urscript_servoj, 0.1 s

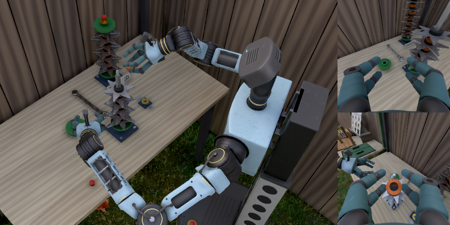R joints 70 14 -39 113 40 -93 124, 535 14 421, 74 45 -50, 51 -86 0, 31, tips 19 -24 131, 19 23 131, -19 24 131, -19 -24 130. L joints 52 61 -42 95 103 -52 56, 603 218 260, 54 -68 -50, -78 -62 0, 53, tips 19 35 131, 19 -35 131, -19 -35 131, -19 35 131. Torso joints 589. Base. Camera 20 885 1429, 22 -57 -79, -90 -43 5
servoj([1.2217, 0.2521, -0.6864, 1.9689, 0.6911, -1.6259, 2.1615]) # right
rq_move(184) # right
set_thumb([0.019, -0.024, 0.131]) # right
set_index([0.019, 0.023, 0.131]) # right
set_middle([-0.019, 0.024, 0.131]) # right
set_ring([-0.019, -0.024, 0.130]) # right
servoj([0.9101, 1.0595, -0.7299, 1.6616, 1.7987, -0.9035, 0.9789]) # left
rq_move(134) # left
set_thumb([0.019, 0.035, 0.131]) # left
set_index([0.019, -0.035, 0.131]) # left
set_middle([-0.019, -0.035, 0.131]) # left
set_ring([-0.019, 0.035, 0.131]) # left
set_torso([0.589])
set_base([0.000, 0.000, 0.0000])

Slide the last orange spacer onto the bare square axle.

servoj([1.2433, 0.2376, -0.7121, 1.9039, 0.6857, -1.5831, 2.1519]) # right
set_thumb([0.019, -0.023, 0.132]) # right
set_middle([-0.019, 0.019, 0.130]) # right
set_ring([-0.019, -0.020, 0.130]) # right
servoj([0.9094, 1.0592, -0.7299, 1.6608, 1.7992, -0.9032, 0.9776]) # left
rq_move(133) # left
